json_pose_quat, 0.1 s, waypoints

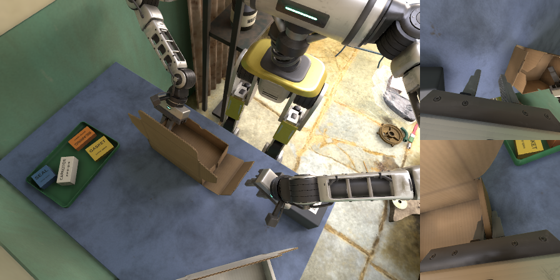R 365 -265 27, 62 -8 -78, -14 -99 -1, 10. L 399 101 71, -5 -42 -91, -10 -90 42, 41. Base. Camera 648 59 802, -39 -19 -90, -50 87 3
{"right": {"position": [0.365, -0.265, 0.027], "rotation": [0.017, 0.941, -0.067, 0.330], "gripper": 0.010}, "left": {"position": [0.399, 0.101, 0.071], "rotation": [0.216, 0.975, -0.055, -0.013], "gripper": 0.041}, "base": [0.000, 0.000, 0.000]}

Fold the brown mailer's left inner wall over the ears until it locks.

{"right": {"position": [0.367, -0.268, 0.019], "rotation": [0.023, 0.938, -0.068, 0.340], "gripper": 0.009}, "left": {"position": [0.400, 0.099, 0.071], "rotation": [0.216, 0.975, -0.058, -0.014]}, "base": [0.000, -0.001, 0.000]}
